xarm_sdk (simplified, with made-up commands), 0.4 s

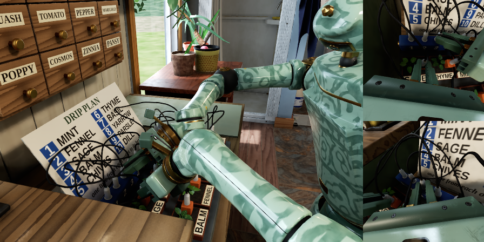R 750 136 58, 75 45 -48, 51 -86 -1, 12. L 687 212 60, 60 -31 -73, -45 -89 1, 11. Base. Camera 573 669 463, 6 -90 -44, -100 -6 -1
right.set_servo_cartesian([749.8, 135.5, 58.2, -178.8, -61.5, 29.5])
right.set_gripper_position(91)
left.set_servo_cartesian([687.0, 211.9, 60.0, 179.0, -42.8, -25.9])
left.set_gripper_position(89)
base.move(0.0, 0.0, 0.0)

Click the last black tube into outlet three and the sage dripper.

right.set_servo_cartesian([749.2, 135.4, 58.5, -179.3, -61.8, 29.8])
right.set_gripper_position(197)
left.set_servo_cartesian([686.7, 212.0, 60.0, 179.0, -42.7, -25.9])
left.set_gripper_position(176)
base.move(0.0, 0.3, 0.0)
